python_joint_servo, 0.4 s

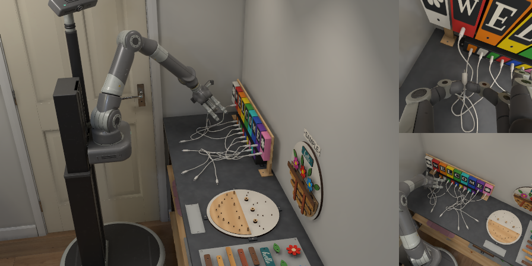R joints -57 31 -27 107 -13 16 113, 640 320 985, 55 8 -83, 28 -96 9, 3, tips 0 -16 159, 30 109 170, 0 11 161, -30 99 174. Torso joints 764. Base. Camera 215 -1890 2144, 13 85 -50, 99 -16 -1
arm.servo_j([-0.987, 0.546, -0.468, 1.873, -0.220, 0.283, 1.969])
arm.gripper.move(0.003)
arm.move_thumb(0.000, -0.016, 0.159)
arm.move_index(0.030, 0.109, 0.170)
arm.move_middle(0.000, 0.011, 0.161)
arm.move_ring(-0.030, 0.099, 0.174)
torso.move(0.764)
base.move(0.000, 0.000, 0.000)

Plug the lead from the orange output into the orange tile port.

arm.servo_j([-0.988, 0.699, -0.561, 1.650, -0.210, 0.489, 2.065])
arm.gripper.move(0.000)
arm.move_thumb(0.000, 0.004, 0.145)
arm.move_middle(0.000, -0.020, 0.137)
arm.move_ring(-0.030, 0.096, 0.176)
